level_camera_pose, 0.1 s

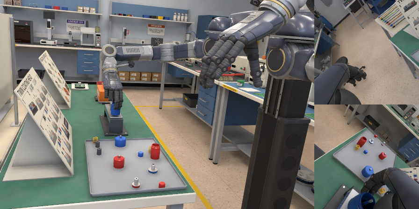R -151 335 1189, 1 100 0, 36 0 -93, 33, tips 15 22 124, 24 69 125, 6 70 125, -10 40 61, -21 40 55. L 154 88 552, 0 100 0, 96 0 27, 96, tips 15 12 123, 21 -106 124, 4 -106 125, -13 -107 122, -28 -104 102. Base. Camera 1314, 2 26 97, 100 -8 0
R462584547501600500536500407033t500500500i500500500m500500500r500500500l500500500 L539522388500600500596500527096t500500500i500500500m500500500r500500500l500500500 B500500500

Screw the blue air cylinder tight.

R462584547500600500504500400018t501514497i499493498m500493498r500500498l500500499
